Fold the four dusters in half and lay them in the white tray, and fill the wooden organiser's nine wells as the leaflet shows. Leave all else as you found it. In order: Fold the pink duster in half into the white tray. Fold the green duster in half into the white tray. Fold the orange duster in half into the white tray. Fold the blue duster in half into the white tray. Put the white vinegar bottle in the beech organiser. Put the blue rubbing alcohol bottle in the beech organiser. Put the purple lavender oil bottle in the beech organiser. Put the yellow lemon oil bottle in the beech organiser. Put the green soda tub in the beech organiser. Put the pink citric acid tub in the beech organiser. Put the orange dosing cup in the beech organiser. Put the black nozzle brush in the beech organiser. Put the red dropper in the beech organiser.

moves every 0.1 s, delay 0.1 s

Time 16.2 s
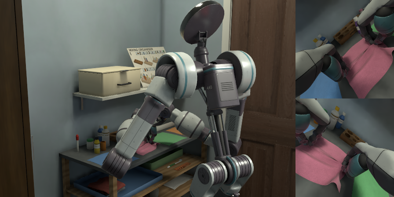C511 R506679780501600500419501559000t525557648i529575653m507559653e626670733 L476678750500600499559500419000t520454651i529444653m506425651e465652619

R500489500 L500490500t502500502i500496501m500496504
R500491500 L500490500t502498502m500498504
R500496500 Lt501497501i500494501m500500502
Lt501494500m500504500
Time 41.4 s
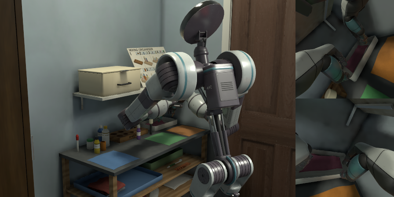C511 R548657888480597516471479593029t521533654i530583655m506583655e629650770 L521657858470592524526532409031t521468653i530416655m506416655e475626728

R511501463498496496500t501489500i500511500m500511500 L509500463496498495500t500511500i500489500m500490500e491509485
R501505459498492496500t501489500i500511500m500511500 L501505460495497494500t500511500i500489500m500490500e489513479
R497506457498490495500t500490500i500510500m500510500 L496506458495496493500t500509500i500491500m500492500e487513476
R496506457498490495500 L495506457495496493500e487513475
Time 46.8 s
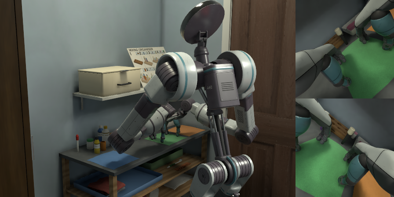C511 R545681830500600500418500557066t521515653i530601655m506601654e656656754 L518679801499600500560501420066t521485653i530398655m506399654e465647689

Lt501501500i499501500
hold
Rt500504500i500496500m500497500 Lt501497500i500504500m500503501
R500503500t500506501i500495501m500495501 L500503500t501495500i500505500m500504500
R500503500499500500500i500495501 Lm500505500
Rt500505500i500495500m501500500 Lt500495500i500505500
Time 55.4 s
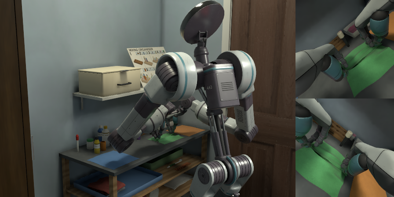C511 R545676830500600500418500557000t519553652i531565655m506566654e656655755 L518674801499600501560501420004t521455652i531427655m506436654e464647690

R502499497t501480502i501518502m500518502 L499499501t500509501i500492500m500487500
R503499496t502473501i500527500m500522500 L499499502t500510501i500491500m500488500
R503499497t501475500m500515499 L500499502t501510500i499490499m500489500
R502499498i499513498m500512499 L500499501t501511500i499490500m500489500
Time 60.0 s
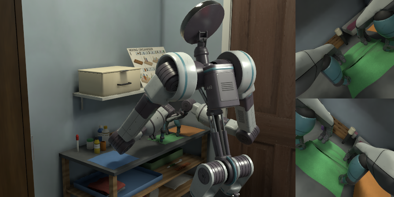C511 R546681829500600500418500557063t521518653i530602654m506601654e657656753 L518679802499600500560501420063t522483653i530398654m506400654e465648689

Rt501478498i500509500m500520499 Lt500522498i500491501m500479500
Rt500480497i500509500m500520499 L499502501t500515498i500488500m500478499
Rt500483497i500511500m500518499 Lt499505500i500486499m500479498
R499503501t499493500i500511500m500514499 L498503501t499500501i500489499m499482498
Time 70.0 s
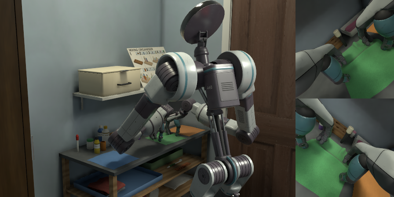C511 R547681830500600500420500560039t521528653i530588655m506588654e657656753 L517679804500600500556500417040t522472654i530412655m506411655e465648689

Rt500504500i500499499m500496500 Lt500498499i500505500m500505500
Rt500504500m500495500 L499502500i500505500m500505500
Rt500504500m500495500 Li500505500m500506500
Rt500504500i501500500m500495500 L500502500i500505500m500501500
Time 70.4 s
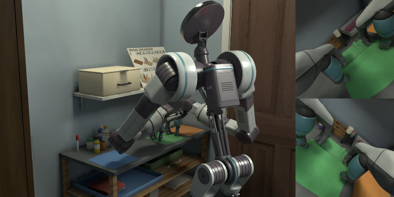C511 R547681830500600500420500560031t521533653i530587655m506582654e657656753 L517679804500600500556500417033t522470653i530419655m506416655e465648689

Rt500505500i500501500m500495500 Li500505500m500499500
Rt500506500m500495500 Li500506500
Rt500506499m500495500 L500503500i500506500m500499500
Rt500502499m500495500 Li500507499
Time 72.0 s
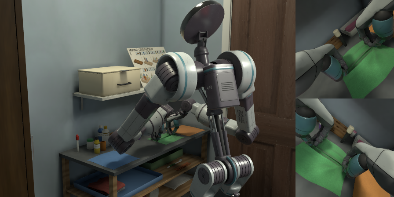C511 R547681830501600500420501560000t525557648i530574652m506564653e657656753 L517679804500600501556501417000t521452650i528437653m506436650e465648689

L500503500t505473489i499524490m500503499
Ri500486495m501490496 Lm500504499
R501504501t501520490i500484494m501489495 Lt504476489
Rm501489495 Lt505476490i497522489m500504499
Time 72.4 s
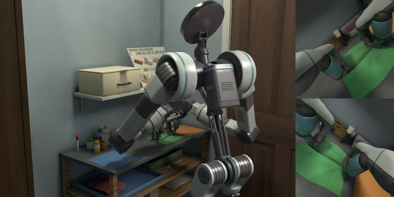C511 R547681829501600500420501560000t524558649i530574653m506562653e657656753 L517679804500600501556501417000t520447650i531440654m506437650e465648689

L498503500t506475490m500504499
R501503501 Lt506475489
Rt501521490 L499503501t506474489m500505498
hold
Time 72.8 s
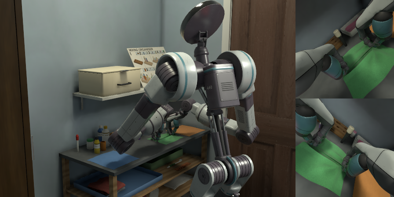C511 R547681830501600500420501560000t525558649i531574653m505561653e657656753 L517679803500600500556500417000t519447650i531440654m506438651e465648689

hold
Rm502490495
hold
Ri499484494 Lt507474488
hold
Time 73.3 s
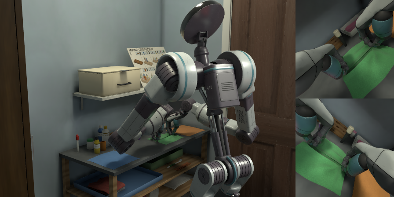C511 R547681830501600500420501560000t526558649i531573653m508561654e657656753 L517679804500600500556500417000t519446651i531440654m506438651e465648689

Lm501505498
hold
R500502500 L499501501
R500499500 L499498501
R500498500m499489494 L499497501
R500496500 L499496500
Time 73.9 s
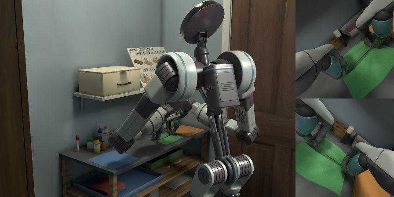C511 R547681830501600500420501560000t526558649i531573653m508561654e657656753 L517678804500600500556500417000t519446650i531440654m506438652e465648689

R500495500i499486494 L500495500
R500494500t501518491i499485494m500496499 L500494500
R500494500 L500494500m501506497
R500494500t502518491i499483494 L500494500
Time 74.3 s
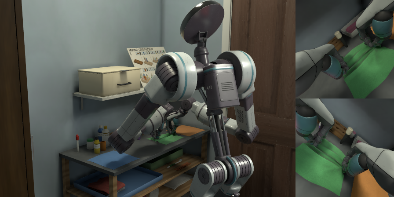C511 R547678830501600500420501560000t524562648i531573653m506552649e657655754 L517676804500600500556500417000t519446650i531440654m506438652e465647690

R500496500 L500496500t506474488
Rt502518491 Li497520490
Rt502518491 Li498519490
R500500500 L500500500t506474488
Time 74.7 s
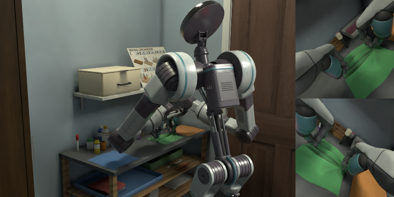C511 R547677830501600499420501560000t523562648i531574653m506551649e657655755 L517674804500600500556500417000t519446650i531440654m507438652e465647690

R500499500i498482493 Lt505478489i498516491m500504497
R500498500m500503500 L501499500t504497497i501499498m499490501
R500497500 L501499499t501525503i501479502m498473503
R500496500t502514493i500485495m500504501 L501499499t500540504i502467502m499469504
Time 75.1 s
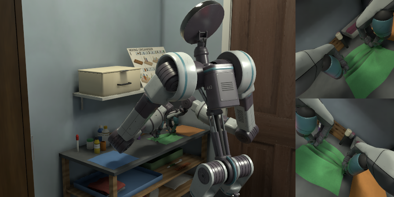C511 R547676830501600499420501560000t523562648i529574653m506551649e657655755 L517674804500600500556500417000t520444649i532437654m506435652e465647690

R500495500t501506496i501489496m500505502 L501499499t500535503i500475501m500480501
R500496500t500499499i501494498m500506503 Li499482499m500488499
R500496500t498492502i500499500m499508504 L501499499t501505500i498492499
R500496499t497488503i500504501m499509504
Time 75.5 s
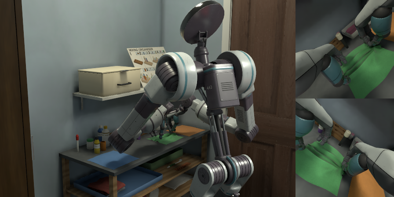C511 R547674830501600500420501560000t524561648i530574654m507554649e656654756 L517673803500600500556500417057t520482653i531405655m505404655e465647690

R500495499t497484504i500505502m499508504 L501499499m500499500
R500496500t497490503i500500501 L501499499500500501500
R500496501t499495502i500496500 L501499499t501499500i499501500m501501500
R500496500t500499501i500494500 L501499499
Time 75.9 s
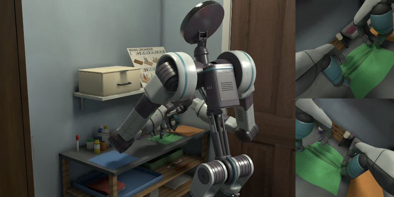C511 R547672830501600500420501560003t521547652i530578655m505563654e656654756 L518673803499600500556501417062t521483653i530401655m505401655e465647691

R500496500t500500501i500494500 L501499499
R500496500t500502501i500494500 L501499499
R500495500i500493499 L501499499501500500500
R500495500t500504500 L501499499
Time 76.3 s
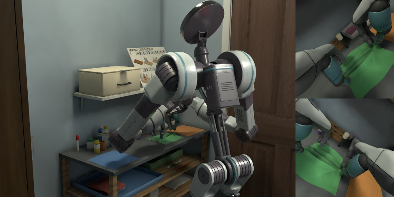C511 R547670830501600500420501560000t521547653i530570655m505564654e656654757 L518672803499600500556501417061t521483653i530402655m506402655e465647691

R500495500t501503499i499497499m500499500 L501500499
R500496500t502516494i499489496m501495498 L502499499
R500497500t504528488i499482492m501491495
R500498499t504525490m501493496
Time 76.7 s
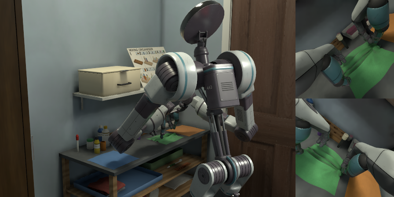C511 R547668830501600499420501560000t521551652i530565654m506562654e656653758 L518672802499600501556502417061t521483653i530402655m506402655e465647690

Rt502515493i499489495m500496498
R500500500t501507496i499494497m500499499
Rt500500499i499499500m500501501
R500501500t500498500i500501500m500503501 Lt500497500i500503500m500503500
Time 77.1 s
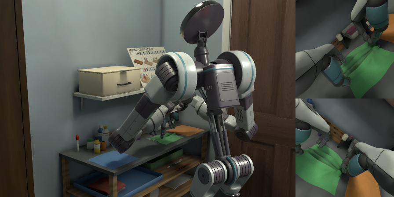C511 R547668830501600499420501560000t521553651i531564654m506561653e656653758 L519672802499600501556502417061t521483653i530402655m506402655e465647690

R499503500t500492501i500507501m500509501 L500501500t500494500i500507500m500506500
R499505500t500485501i501515501m500513501 Lt500491500i500510500m500509500
R499506499500499500500t500483501i500517501m500515500 L500502500t500490500i500511500m500510500
R499506499m500512500 L500502500t500490500i500506500m500505500
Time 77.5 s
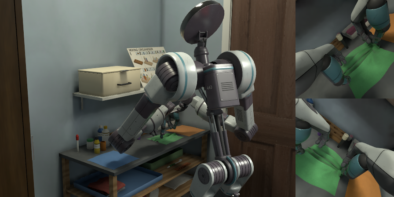C511 R547669830501600499420501560007t521544652i531572655m506570654e656653758 L519672802499600501556502417049t521477653i530409655m506408655e465647690

R499505500500499501500i499505500 L500502500t500496500i500506500m500505500
R499505500t501499501i499501500 L500502500t500497500m500504500
R499505500t501500500 L500502500t500501500m500501500
R498506499501499500500 L500502500t500492498i500506498m500503499
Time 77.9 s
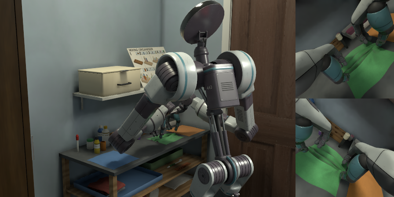C511 R546671829500600499419501559030t521532653i530583655m506582654e656654757 L519673802499600501556502417032t522469653i529417655m506416655e465647690

R498505499t500501500i500499499 L500502501t500498500i500500499m500502500
R499506499 Lt500498500i500501500m500501500
R499506500 L500502500t500494499i500503499m500502499
R499506500500499501500 Lt500501500i500498500m499500500
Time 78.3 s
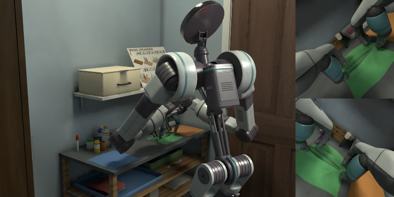C511 R545673829500600500419500558028t521533653i530582654m506582654e656654756 L519673803499600501556502417027t521466653i529420654m506418654e466648690

R499505500 L499502500t500502501
R500504499 Lm500499501
L500501500i500499501
R500501500
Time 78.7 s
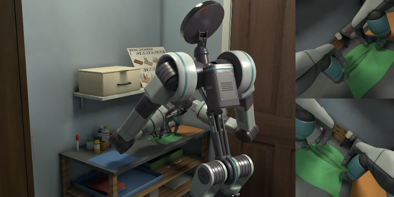C511 R545675829499600500418499558028t521533653i530582654m506582654e657655755 L518674803499600501556502417028t521466653i530418654m505418654e466648690

hold
hold
R499503500 L500503500
R499507500 L500506500
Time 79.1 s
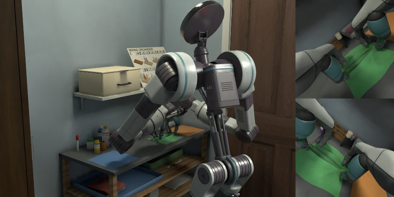C511 R545676829499600500418499558028t521533653i530582654m506582654e657655755 L519674803499600501556502417028t521466653i529418655m506418655e466648690

R500509500 L500508500
R501508500 L500506500
L500503500
L500501500
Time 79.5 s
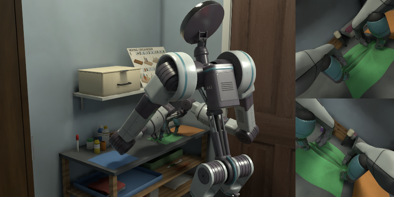C511 R545679829499600500418499558028t521533653i530582654m506582654e657655754 L519677803499600501556502417028t521466653i529418655m506418655e466649689

hold
R500501500
hold
R500502500i500500501m500501501 L500502500
R500503500 L500503500
L500504500
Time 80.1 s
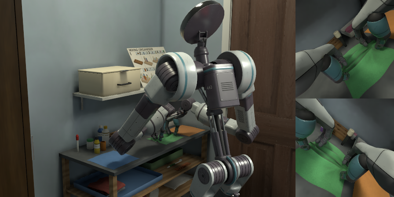C511 R545679829499600500418499558028t521533653i530582654m506582654e657655754 L519677803499600501556502417028t521466653i529418655m506418655e466649689

R500501500 L500503500
R500502500 L500504500
R500503500m500499499 L500504500
R499504500 L500505500
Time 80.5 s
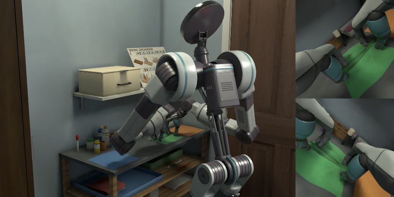C511 R545680829499600500418499558029t521533653i530582655m506583655e657655753 L518679803499600501556502417028t521466653i529418655m506418655e467649688

R499504500 L500504500500500501500
R500505501
R500505501 Lt500501500
Rt501500500i500500499
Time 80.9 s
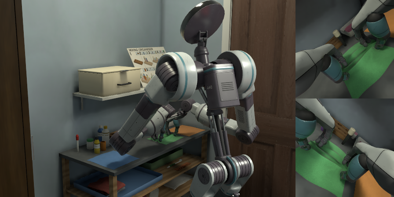C511 R545681829499600500418499558028t521533653i530582655m506582654e657655753 L519679802498600501556502417028t521466653i529418655m506418655e467649688

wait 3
Rt501502500i500499500
R500504501500500500500t501505499i500497499m500499499 Li501500499
R500503501t501509498i500495499m500498499 L499504501499500500500m500500499
R499503501499500499500t501508499 L499504501499500499500t500502500
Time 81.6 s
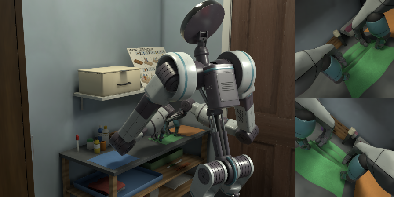C511 R545681829500600500418500558026t521534653i530580654m506581653e657655754 L519679802498600501556502417028t521466653i530418654m506418655e467649688

L499503501
R500503500t500501500m500499500
Rt500499501i500500501m500499501 L500503500t500498500
Rt500498501i500501501 Lt501493499i499502500m500501500
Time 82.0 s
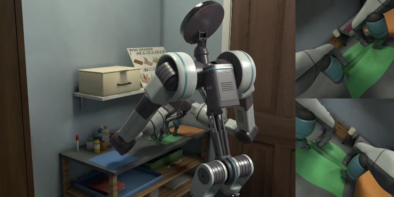C511 R545681829501600499418501558017t522541652i530578653m506580653e656655754 L518679803500600500556500417028t521467653i530418654m506418654e467649689

Rt500497501 Lt501488497i499505499m500503499
Rt500499500m500498500 Lt501488497
Rt500499500 Lt501493499m500502500
Rt500499500m500499500 Lt500500501i500502500
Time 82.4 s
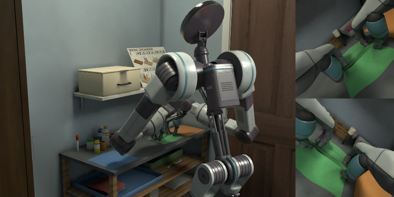C511 R545681829500600499418501558019t522539653i530578654m506579654e656655754 L518679803499600501556501417015t522456650i530421653m506420653e467649688

Lt500503501
Rt500503500i500498500m500498500 L500503499t500501500i500503500m500501500
Rt500506498i500497499m500497499 Lt500499500m500502500
Ri500496499
R501504500t500504499 L500504499
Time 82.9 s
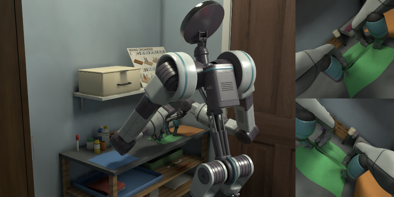C511 R545681829500600499418501558014t522543652i530577654m506577654e656655754 L518679803499600501556501417014t522456651i530421654m506422653e467649688

Lt500499500i500504499m500501500
Rm500499500 Lt500499500
hold
Lt500499500m500501500
Rt500501500i500496500
hold
Rm500499500
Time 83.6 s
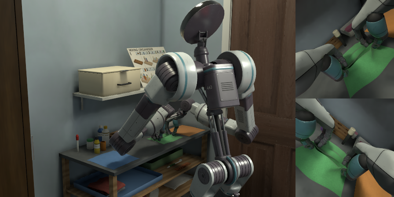C511 R545681829500600499418500558011t522545651i530577654m506575653e656655754 L518679803499600501556502417011t523454651i530422654m506424653e467649688

Rt500502500i500495499 Lt500499500i500504499
Rm500499500 L501504499
R501503499m500499500 Lm500501500
Rt500502500m500499500
R501504500i500495499m500499500 Li500505500
Rm500499500
Rt500502499i500495499m500498500 Lt499499500
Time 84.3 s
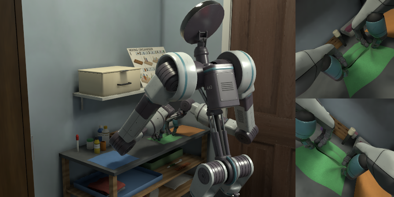C511 R545681829500600499418501558007t522547652i530575654m506573653e656655754 L518679803499600501556502417010t523453651i530422654m506425653e467649688

Li500505499m500501500
R502503499 Lt500498500
L501504499i500505499m500501500
Li500506499m500501500
R501504500 Lt500499500m500502500
hold
Lt500499500i499506498
Rt500501500 Lt500498500m500501500
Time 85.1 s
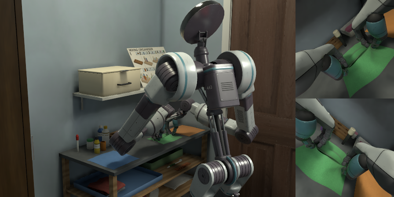C511 R545681829500600499418501558003t522549651i530573654m506572653e656655754 L518679803499600501556502417005t522451651i530424655m506427653e467649688

hold
Ri500496499 Li500504499m500501500
Rm500499500
Li500504499m500501500
hold
Lt500499499m500501500
L501504499i500504499
Lt500499500
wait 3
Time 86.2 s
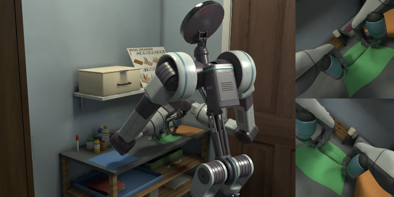C511 R545681829500600499418501558003t522549651i530573654m506571653e656655754 L518679803499600501556502417000t522448651i530428654m506429654e467649688

R502503499 Lm500501500
Rt500504499i499493498m500499500 L501503498t500496498i500506498m500502499
Rt500505499 Lt500495498i500507498
R501502500t500505499m500498499
Rt500505498i500493498
Rt500506498m500497499 Lm500501500
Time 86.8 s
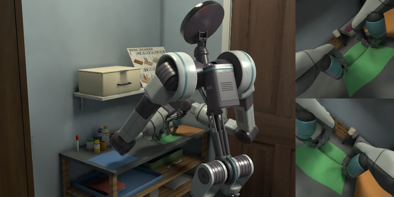C511 R545681829501600499418501558000t522550651i530571654m506571653e656655754 L518679803499600501556501417000t523447651i530428654m506430653e467649688

hold
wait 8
R501500500 L501501499
R501498500 L501499499
R500496500 L500497500
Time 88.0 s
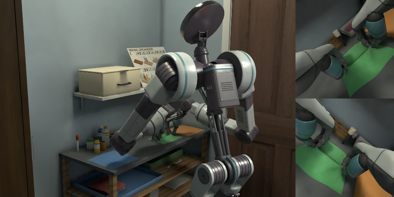C511 R545681829501600499418502557000t522550651i530570654m506570653e656655754 L518679803499600501556501417000t523448651i530429653m506431653e467649688

R500494501 L500495500
R500493500 L500493500m500501500
R500492500 L500492500
R500492500 L500491500
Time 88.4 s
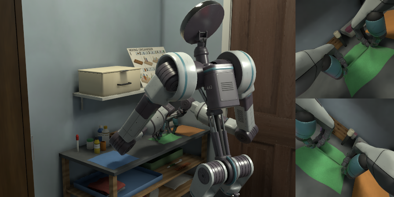C511 R545678829501600499418501557000t522550651i530570653m506570653e656655755 L518676803499600500556501417000t523448651i530429653m506432653e467649689

R500492500 L500491500t500495499
hold
R500498500 L500499500499500500500i500506498
L500501500t500495498i500507498m500501500
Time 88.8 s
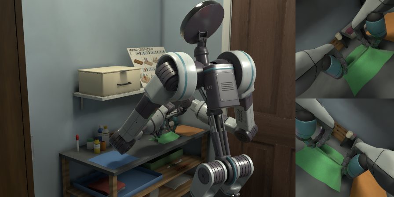C511 R545675829501600499418501558000t522550651i530570653m506570653e656654756 L518674803499600500556501417000t523447651i530429654m506432653e467648690

R500500500
hold
Lt500494498
R500500500 L500500500
R500495500 L500495500500501500500
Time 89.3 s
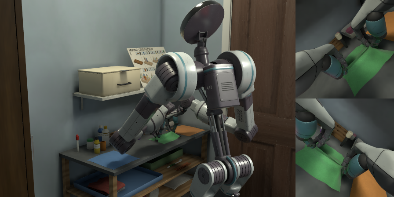C511 R545675829501600499418501558000t522550651i530570653m506570653e656654756 L518674803499600500556500417000t522448651i530429654m506433653e467648690

R500488500 L501488500500502500500
R500484501 L501485500500503500500
R500484501 L501485499e494494505
R500485500 L500485499499502499500
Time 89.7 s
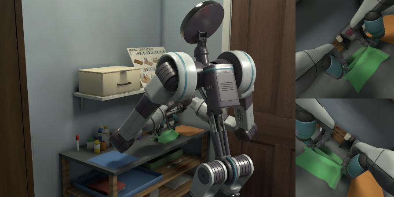C511 R545670829501600499418501558000t522550651i530570653m506570653e656653758 L519669803499600500554500416000t522447651i530429654m506433653e466647691

R500484500 L500485500499503499500
R499484501500501500500 L500485500
R499484501 L501485500500502500500
R500485501 L501485500500503500500
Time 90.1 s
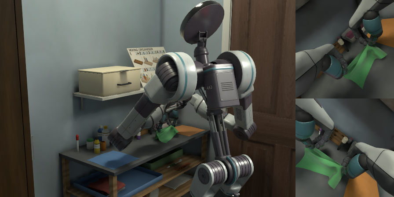C511 R545663830501600499419501558000t522550651i530570653m506570653e655652761 L519662802500600499551499414000t522447651i530429654m506433653e464645694

R501485502500501500500 L501485501500503500500
R502488508501505502500 L502488508500504501500
R503492515503509504500 L504493515502507503500
R504495519503512505500 L506496520503508505500i499507498
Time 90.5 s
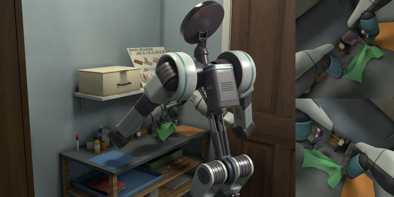C511 R545658832499600500422499562000t522550651i530570653m506570653e654651763 L520656805499600500546500411000t522447651i530429654m506433653e463643696

R505496520503512505500 L506496521503508505500e498490514
R505495521503512505500 L505495521503508505500e498489514
R505496520503513505500 L504496521504507504500m500501500e498491512
R504496520504513505500 L505496521504507504500
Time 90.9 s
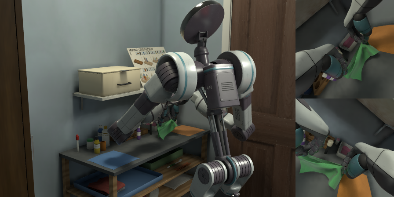C511 R547656841492600505434491575000t522550651i530570653m506570653e652653761 L522655814491599505535507407000t522448651i529430654m506433653e463639703

R504496520504512505500 L505496521504508505500i500507498
R505497524502511504500 L506497524504506504500t501493498
R506499528501511502500 L506500527503503504500
R505501530500510502500 L507502529503502504500i500507498
